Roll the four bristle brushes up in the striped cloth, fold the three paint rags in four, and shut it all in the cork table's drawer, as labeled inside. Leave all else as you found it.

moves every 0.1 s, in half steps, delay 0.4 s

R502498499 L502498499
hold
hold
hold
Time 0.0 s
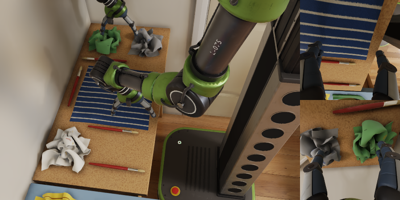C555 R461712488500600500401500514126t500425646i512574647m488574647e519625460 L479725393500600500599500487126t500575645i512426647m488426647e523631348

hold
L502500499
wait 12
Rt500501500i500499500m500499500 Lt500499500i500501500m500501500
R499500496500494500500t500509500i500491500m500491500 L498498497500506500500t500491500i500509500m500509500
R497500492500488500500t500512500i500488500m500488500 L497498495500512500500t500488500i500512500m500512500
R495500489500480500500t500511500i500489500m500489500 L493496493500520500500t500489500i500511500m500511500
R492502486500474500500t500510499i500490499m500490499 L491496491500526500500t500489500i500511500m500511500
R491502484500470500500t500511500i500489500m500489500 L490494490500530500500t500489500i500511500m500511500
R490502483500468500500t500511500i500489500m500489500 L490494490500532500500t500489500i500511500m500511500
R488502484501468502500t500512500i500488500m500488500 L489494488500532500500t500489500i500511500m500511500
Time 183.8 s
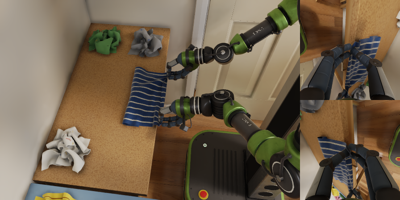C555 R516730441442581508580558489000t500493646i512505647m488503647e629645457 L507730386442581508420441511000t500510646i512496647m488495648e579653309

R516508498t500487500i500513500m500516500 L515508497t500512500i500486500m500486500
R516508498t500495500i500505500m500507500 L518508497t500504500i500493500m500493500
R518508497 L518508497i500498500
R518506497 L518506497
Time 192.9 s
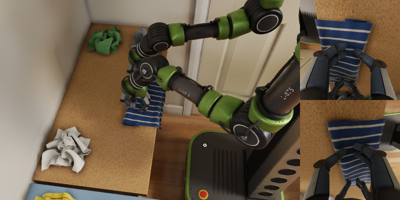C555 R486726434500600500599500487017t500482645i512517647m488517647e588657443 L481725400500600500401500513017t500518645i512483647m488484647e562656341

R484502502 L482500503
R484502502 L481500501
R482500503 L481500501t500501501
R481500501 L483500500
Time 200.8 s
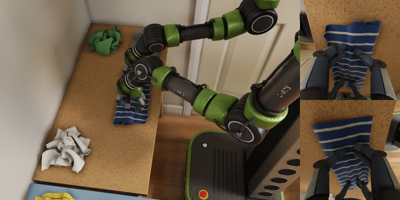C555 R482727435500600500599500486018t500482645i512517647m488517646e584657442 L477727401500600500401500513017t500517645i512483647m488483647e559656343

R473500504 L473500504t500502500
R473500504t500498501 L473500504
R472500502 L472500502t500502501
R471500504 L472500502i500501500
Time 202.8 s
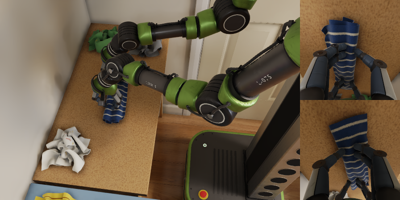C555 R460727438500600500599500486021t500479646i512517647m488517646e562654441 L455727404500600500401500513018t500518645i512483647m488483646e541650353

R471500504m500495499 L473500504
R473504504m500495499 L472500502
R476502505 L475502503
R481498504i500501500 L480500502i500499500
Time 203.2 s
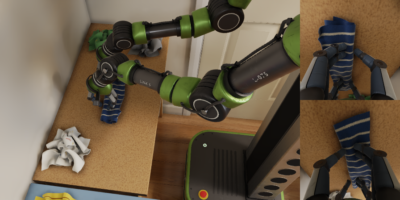C555 R455726438501600500599499486021t500482646i512517647m488521647e555652441 L450727404500600500401500513018t500518645i512483647m488483647e536647356

R487496502 L487500502
Rm500501500 Lm500499501
hold
hold
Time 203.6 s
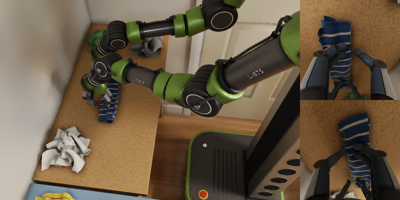C555 R450727439501600500599499486017t500482646i512516646m488515646e551650441 L445727405500600500401500513018t500518645i512484646m488483646e532645358

Rm500501500
Lm500498501
L502498499
R502488499 L502490499
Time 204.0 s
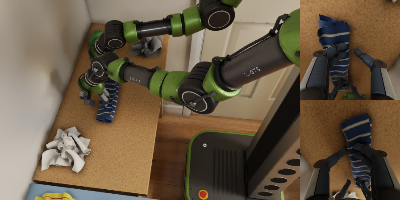C555 R449727439500600500599500486018t500482646i512517646m488516646e550650441 L444727405500600500401500513018t500518645i512483646m488484646e531644358

R503478500 L504478499
R513468498 L513466498
R528466495 L527462496
R544472493 L544470493m500501499
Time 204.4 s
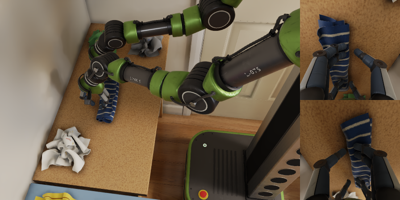C555 R449726439500600500599500486018t500482646i512517646m488517646e550650441 L444727405500600500401500513018t500518645i512483646m488484647e531644358

R556482492 L556480492
R563490492 L564490489
R562498491 L564496489
R550506491 L551506493
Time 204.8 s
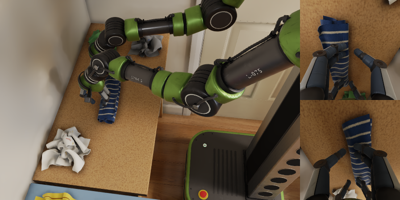C555 R450723439500600500599500486018t500482646i512517646m488517646e553651441 L445723405500600500401500513019t500518645i512483646m488482647e533646357

R535514495 L535514495
R519514496 L519514496
hold
hold
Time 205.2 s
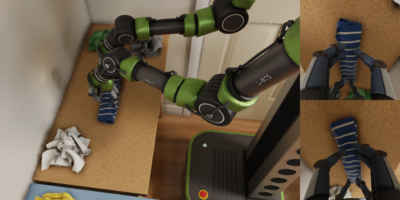C555 R459720438500600500599500486018t500482646i512517646m488517646e562654441 L454721404500600500401500513018t500518645i512483646m488483646e542650353

hold
hold
hold
hold
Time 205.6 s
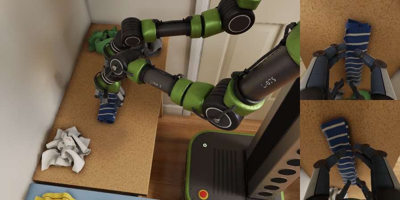C555 R463722437500600500599500486018t500482646i512517646m488517646e566655441 L459723403500600500401500513018t500518645i512483646m488483646e545652351

R504500499 L506500498
R509502499 L509502499
R516504498 L516504498500502500500
R522508497500498500500 L520508498
R520514498 L520514498
R515518497 L515518497
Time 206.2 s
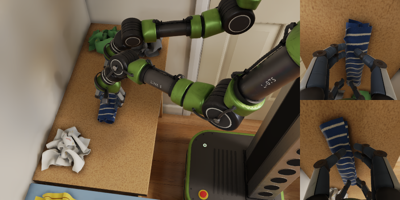C555 R464723437500600500599500486018t500482646i512517646m488517646e567655441 L459723403500600500401500513018t500518645i512483646m488483646e546652351

R508518497 L509518499
R503516498 L504516499
hold
hold
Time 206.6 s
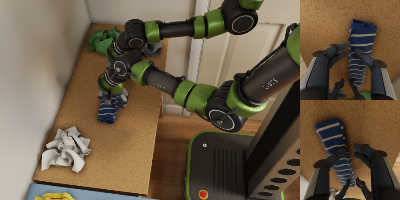C555 R466724437500600500599500486018t500482646i512517646m488517646e569655441 L462725403500600500401500514018t500518645i512483646m488483646e547652350

hold
hold
Rt500500499
Lt500501501
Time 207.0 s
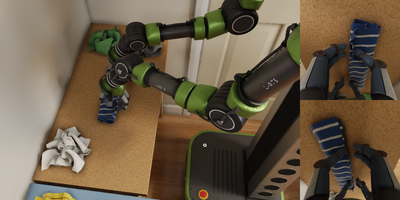C555 R467727437500600500599500487018t500482646i512517646m488517646e569655441 L462727403500600500401500514018t500518645i512483646m488483646e548653350

hold
R500498500t500499500 L499500498
R496498501 L494498499
R490500503t500499501 L490498500
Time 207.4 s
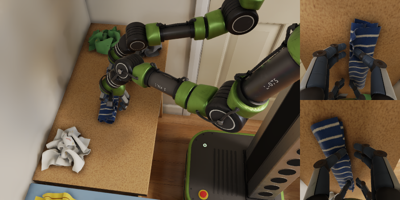C555 R467727437500600500599500487017t500483645i512517646m488517646e569655441 L462727403500600500401500514017t500517645i512483646m488483646e548653350

R482500503 L484500502
R478500503 L478500503
R475500503 L475500503
R475500503 L475500503
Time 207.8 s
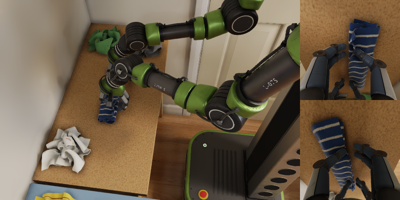C555 R467727437500600500599500487018t500482645i512517646m488517646e569655441 L462727403500600500401500514018t500518646i512483646m488483646e547652350

R475498503 L475500503
R475500503 L475500503
R473500504 L472500502t500502500
R473502504 L472500502
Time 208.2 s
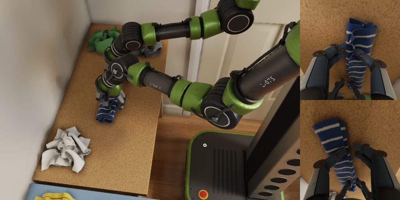C555 R463727437500600500599500487018t500482646i512517646m488517646e565655441 L458727403500600500401500514017t500517646i512483646m488483646e545651352

R473500504 L472500502
R473498504t500499500 L473498504
R475500503 L475498503
R472500502t500497501 L475500503
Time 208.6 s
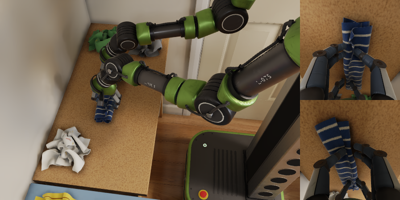C555 R458727438500600500599500487018t500482646i512517646m488517646e561654441 L454727404500600500401500514018t500518645i512483646m488483646e541650354

R472500502t500496501 L475500503t500501501
R473502504 L472500502i500501500
R475502503t500495501 L472500502
R475502503t500495501 L472500502
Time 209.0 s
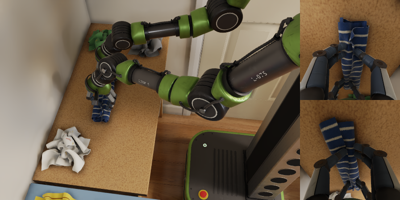C555 R454727439500600500599500487015t500485645i512517646m488517646e556652441 L449727405500600500401500514018t500518645i512483646m488483646e536648356

R475500503t500497501 L473500504
R475500503 L475502503
R475500503t500504499i500496499m500497499 L475502503
R475500503t500510497i500493498m500494498 L475500503t500502500
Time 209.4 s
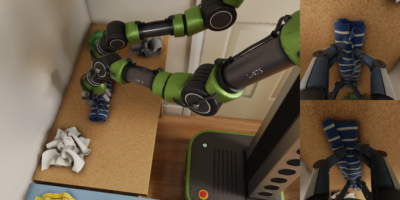C555 R449727439500600500599500487019t500481645i512517647m488517646e550650441 L444727405500600500401500514018t500518646i512483647m488483647e531644358

R475500503t500512495i500491497m500492497 L475498503t500501500m500500501
R473500504t500508497i500494498m500494499 L475496503
R475498503t500502500i500498500m500498500 L475498503t500499500
R473498504t500498502i500501501m500501501 L475500503
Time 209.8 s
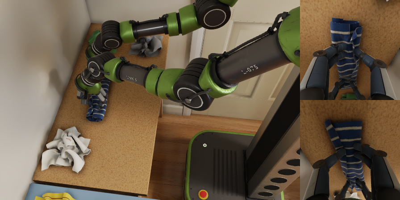C555 R445727440500600500599500487014t500484644i512514646m488515645e545648441 L440727406500600500401500514018t500519646i512483646m488483646e526641360

R475500503t500496502m500502501 L475500503
R473500504t500497502i500502502m500502502 L475498503m500499500
R476498505t500497501 L475498503
R478498503t500498501i500502501m500502501 L478496503501500502500
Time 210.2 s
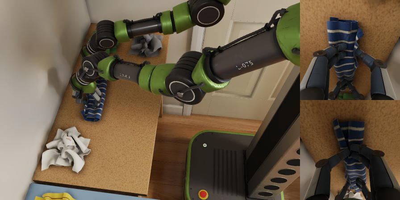C555 R440727440500600500599500487003t500490643i512509644m488510644e540645441 L435727406500600500401500514018t500519646i512483646m488484647e521637363

R482500503m500501501 L481498501
R486498500 L488498501
R493500500 L494498499
Rm500501500
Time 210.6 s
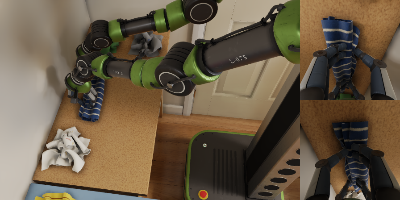C555 R436727441500600500599500487008t500487644i512512646m488511646e536643441 L431727407500600500401500514018t500518646i512483646m488483647e517633365

hold
hold
hold
hold
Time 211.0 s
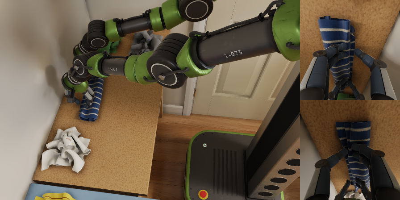C555 R434727441501600500599499487009t500486645i512512646m488512646e532641441 L429727407500600500401500514018t500518646i512483646m488483646e512628367

R503490500t500499501 L502490499i500499500
R503480500 L503480498
R507466500 L508466497
R513458498 L517458496
